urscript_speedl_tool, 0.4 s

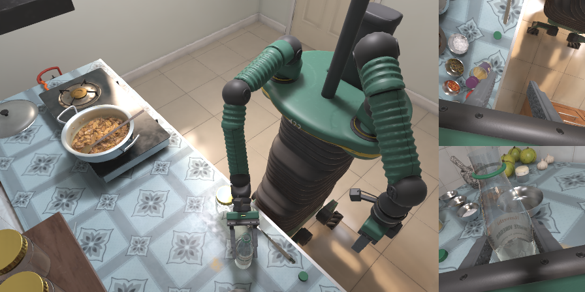R 81 1044 384, 4 42 -91, -100 0 -5, 60. L 393 823 344, 0 100 0, 71 0 71, 55. Base. Camera 1905, 0 77 64, 100 1 0

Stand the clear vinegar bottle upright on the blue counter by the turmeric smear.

speedl(in_tool([-0.008, 0.000, 0.002, 0.00, 0.00, 0.00]), a=5) # right
rq_move(126) # right
speedl(in_tool([0.000, 0.000, 0.000, 0.00, 0.00, 0.00]), a=5) # left
rq_move(127) # left
set_base([0.000, 0.000, 0.000])
